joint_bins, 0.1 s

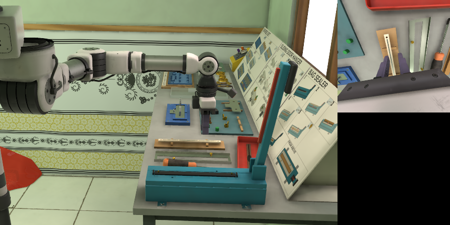R joints -67 86 90 84 94 90 -4, 766 248 890, 0 0 -100, -22 -97 0, 24. Torso joints 662. Base. Camera 311 -921 1423, 25 90 -36, 96 -27 1

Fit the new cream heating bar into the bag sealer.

125 127 129 131 130 125 131 56 128 128 128 128
